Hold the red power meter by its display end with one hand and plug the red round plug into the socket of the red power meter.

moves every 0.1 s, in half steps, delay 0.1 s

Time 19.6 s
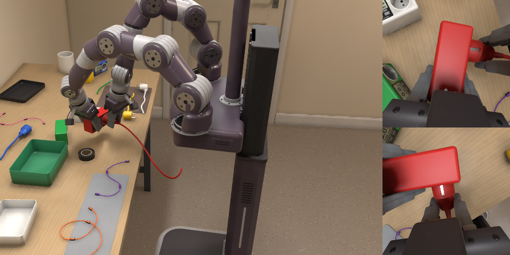C531 R434722622481598510551501586030e472602625 L417726618522591536586500448049e447622579

R492496506500500503500 L514498493500508497500
R491496508 L521498491498512496500
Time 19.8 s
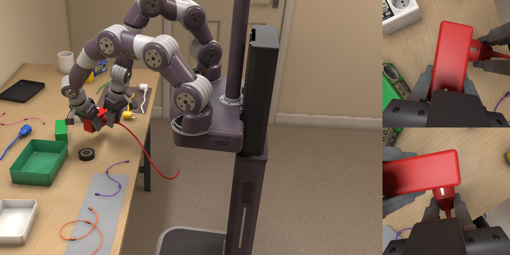C531 R434722622481598510551501586030e471602626 L417725618522591536585500448049e447621579

R489496507502500501500 L520500488497514495500
R488496508 L526500485498518493500
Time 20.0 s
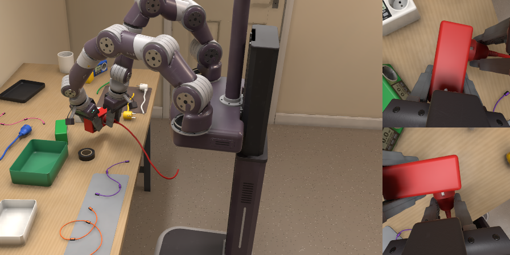C531 R433722623481598510551501586030e471602626 L417725618523591536585500447049e447621579

R484496510 L530502483498520493500
R482496511 L533502483497522492500
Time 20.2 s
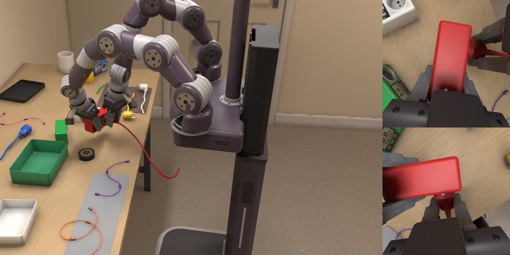C531 R433722623481598510551501586030e470602626 L418725618524591535584499446050e447621579

R482496511 L533502483497522492500
R481496510502500504500
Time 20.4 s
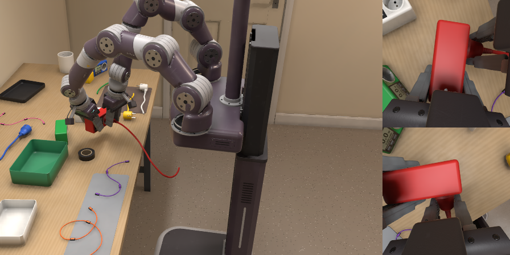C531 R433722623482598510551501586030e470602626 L419725617525591534583498445051e447621579

hold
L530502486498518493500
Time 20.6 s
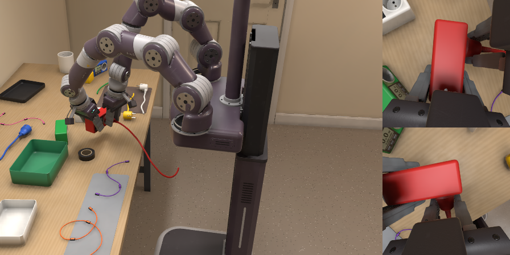C531 R433722623482598509550501587030e470602627 L419725617525591534583498444052e447621579

hold
hold
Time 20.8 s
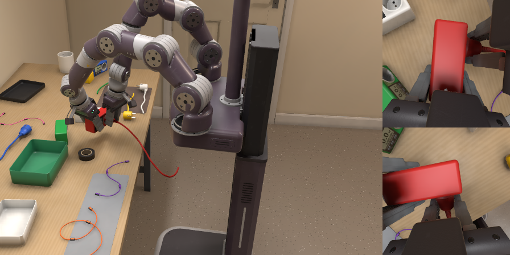C531 R433722623482598509550501587030e470602627 L419725617525591534583498444052e447621579

hold
hold
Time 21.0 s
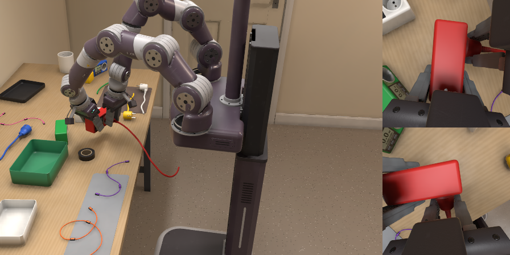C531 R433722623482598509550501587030e470602627 L419725617525591534583498444052e447621579

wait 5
R486496504 L526504488500514494500
R490498502 L521504491500510494500
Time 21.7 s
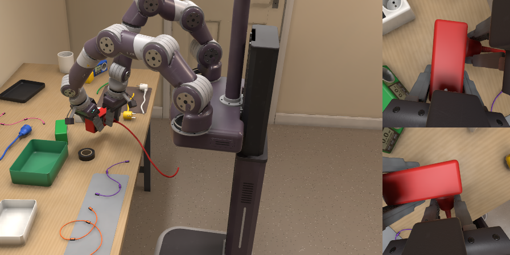C531 R433722623482598509550501587030e470602627 L419725617525591534583498444052e447621579

R493498499 L512502495500504497500
R497496497 L506500500502496501500
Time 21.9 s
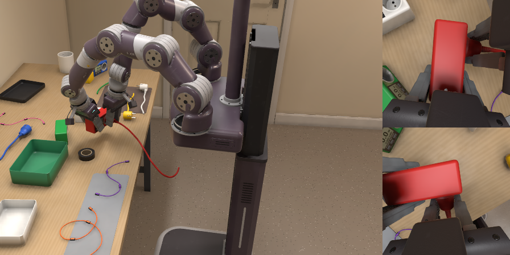C531 R433722623482598510550501587030e470602626 L419725617525591534583498444052e447621579

R502496494 L502500501502494501500
R505498494500502503500 L499498502502494501490
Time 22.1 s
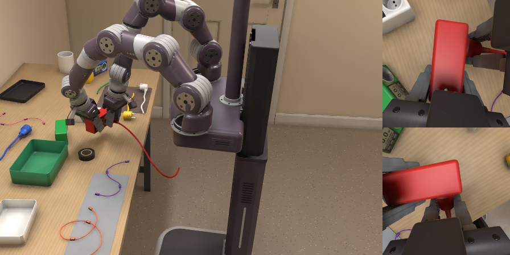C531 R433722623481598510551501586030e470602626 L419725617524590535584499446050e447621578

L499498502502498501490
L499498502502500501490
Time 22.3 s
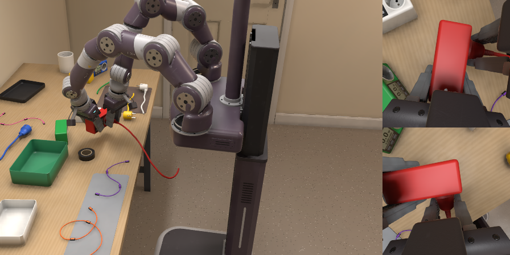C531 R433722623481598511551501586030e471603626 L419726617523590536585499448050e447621578

hold
hold
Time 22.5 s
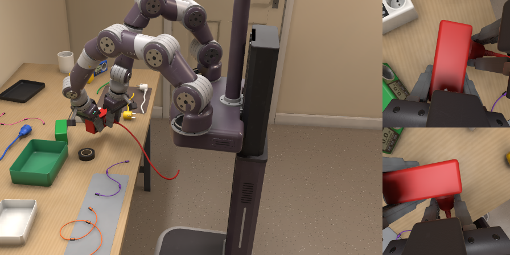C531 R433722623480597511552501586030e471603626 L419726617523590536585500448049e447621578

R505496497
hold
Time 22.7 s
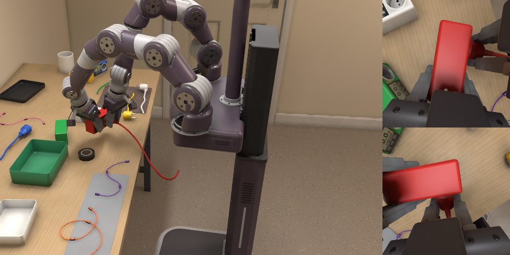C531 R433722623480597511552501586030e471603626 L419726617523590537585500448049e447621578

hold
hold
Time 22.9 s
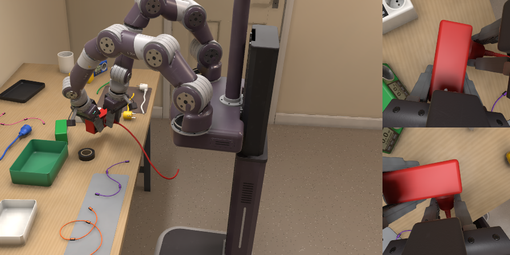C531 R433722622480597511552501586030e471603626 L419726617523590536585500447049e447621578

hold
hold
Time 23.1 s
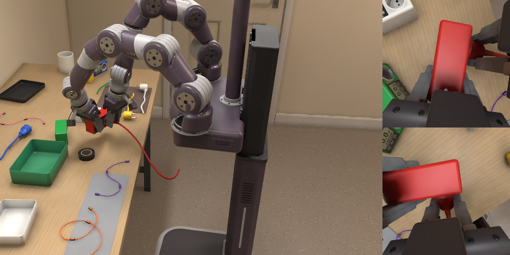C531 R433722622480597511552501586030e471603626 L419726617523590536585500447049e447621578

hold
R504512498497498500500 L499512502499498502500
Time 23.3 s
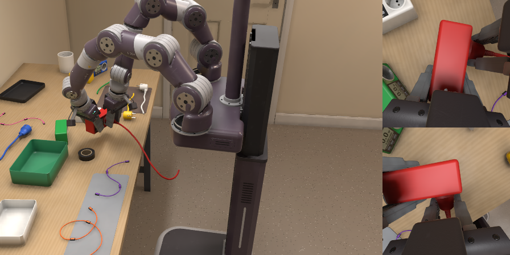C531 R433722622480597511552501586030e471603626 L419726617523590536585500447049e447621578

R503530500494498500500 L499530502496498502500
R500546500493500502500 L499544502493498502500
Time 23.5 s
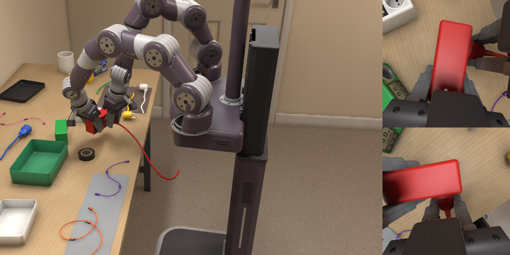C531 R433722622480597511552501586030e471604626 L419726617523590536585500448049e447622578

R500550500493500502500 L499550502493498502500
R503542500493500502500 L502542501495500503500
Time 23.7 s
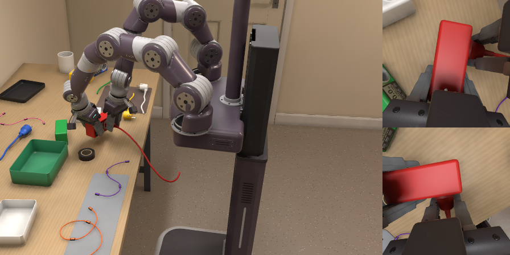C531 R433728623480598508551503586030e470608626 L418732617522591534585498448049e446625580

R503532500 L502530501
R503522500 L501522498
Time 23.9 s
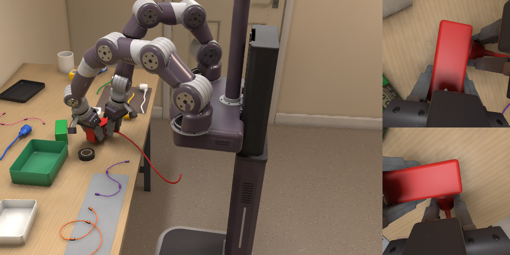C531 R433734623480598506551505586030e469613627 L418737617522592532585497448049e445629581

R504514498 L503516500499498502500
R503506500
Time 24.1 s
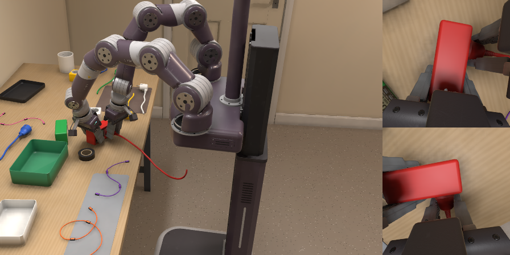C531 R433737623479598506551506586030e469616627 L418739617522593531585498448049e445631581

hold
L501504498
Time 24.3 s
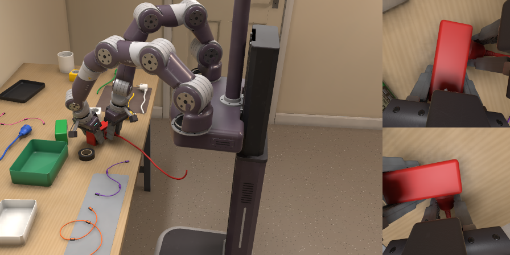C531 R433737623479597506551506586030e470617627 L418740617521592533585499448049e445631581

hold
R502498501500500500500 L500498500500500500500
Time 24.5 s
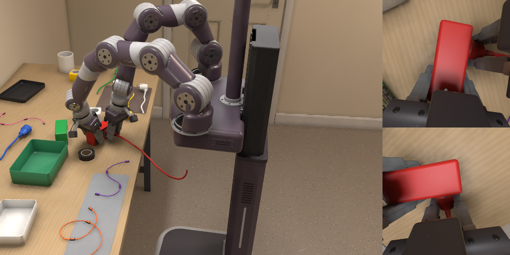C531 R433737623479598506552506586030e469617627 L418740617521592533585499448049e444631581

hold
hold
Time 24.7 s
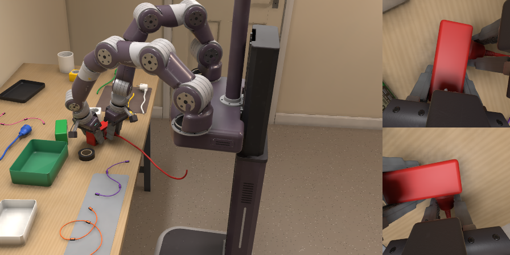C531 R432737623479598506551506586030e469617627 L418740617521592533585499448049e444631581

R503498500
hold
hold
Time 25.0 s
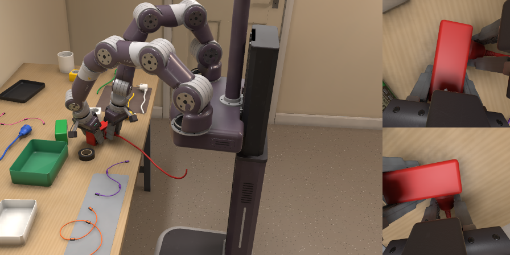C531 R432737623479598506551506586030e469617627 L418740617521592533585499448049e445631581

hold
hold
hold
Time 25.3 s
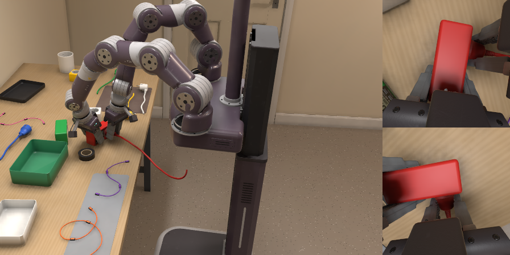C531 R432737623479598506551506586030e469617627 L418740617521592533585499448049e445631581

R503498500500500500528 L503498500500500500523
hold
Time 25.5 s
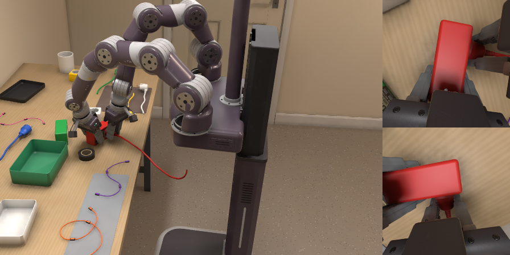C531 R432737623479598506551506586031e469617627 L418740617521592533585499448052e445631581

hold
L502498501
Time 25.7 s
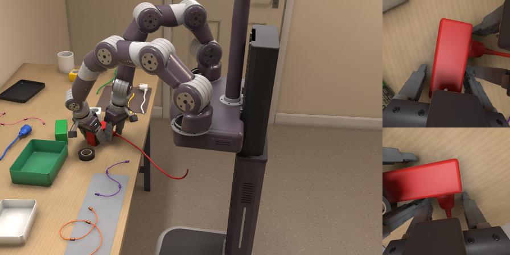C531 R433737623479598507552505586057e469616627 L418740617521592533585499448072e445631581

R500496497 L502496501
R504480495497500500500 L498482493497498500500
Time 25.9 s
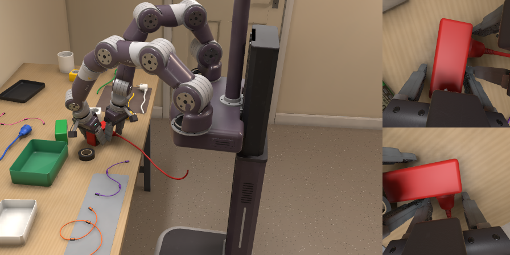C531 R433737623479598507552505585057e469616627 L418740617521592532585499448072e445631581

R511460493 L495464485
R517442496 L490444478498500499500
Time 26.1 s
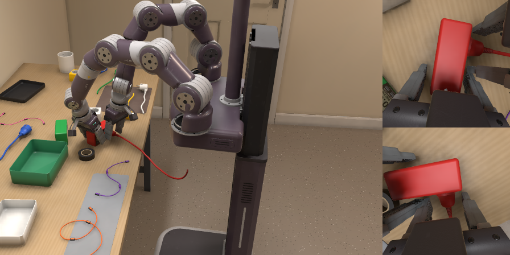C531 R433734623479598506552506585058e470615627 L417737616520593532586499448072e445630581

R521430494 L486432473
R529422488 L478424461
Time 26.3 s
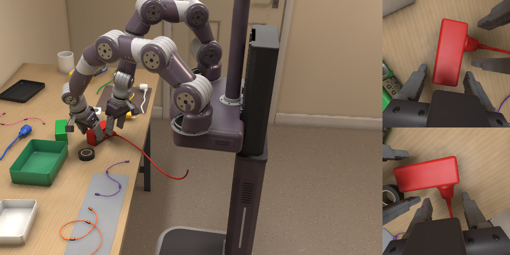C531 R435727622479598505552506585058e472609627 L416731614521593531586498448072e445626579

R536422486500500500500 L474424457
R533436486 L477438459
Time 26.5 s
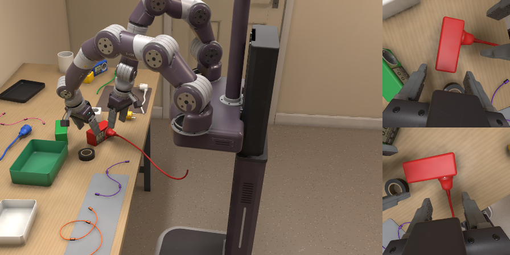C531 R438719621479598505551507585058e475601627 L413723609521593532586498448072e446620576

R528454489 L483454470
R515476495 L492476485
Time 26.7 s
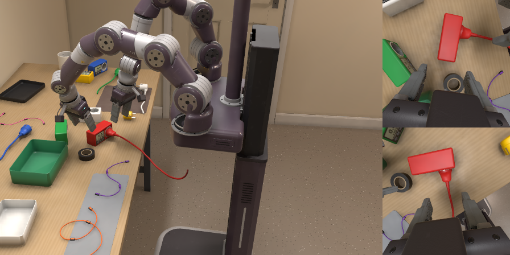C531 R442712619478598505551507585058e480595627 L411717606521593532586498448072e447616572

hold
L500498500
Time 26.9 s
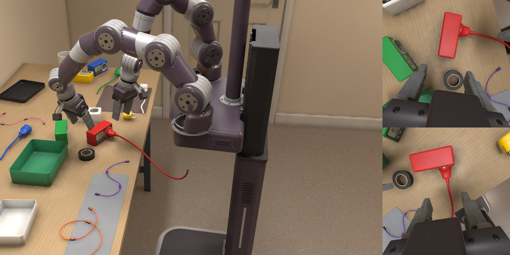C531 R443711619479598505551507585058e482592627 L410715604521592532586498448072e447615571

L503498500499500502500
L503498500
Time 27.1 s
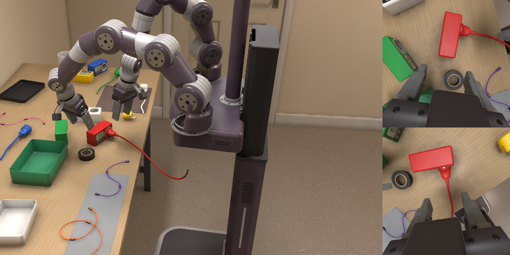C531 R443711619479598505552506585058e482592627 L410715604521593531585498448072e447615571

hold
R503498500
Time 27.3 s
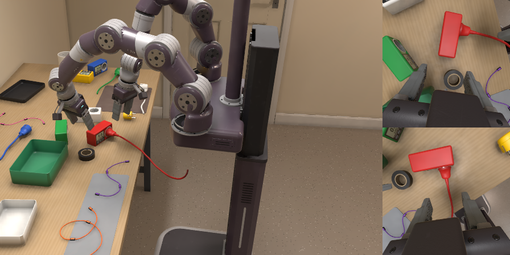C531 R443711619479598505552506585058e482592627 L410715604521593531586498448072e447615571

hold
L502498501
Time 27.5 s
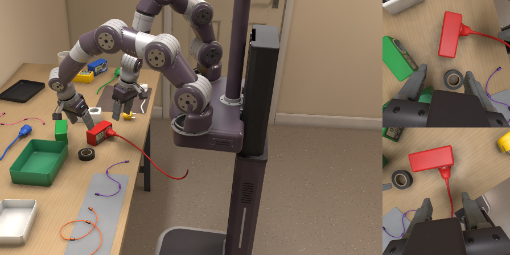C531 R443711619479598505552506585058e482592627 L410715604521593531586498448072e447615571

hold
L502498501
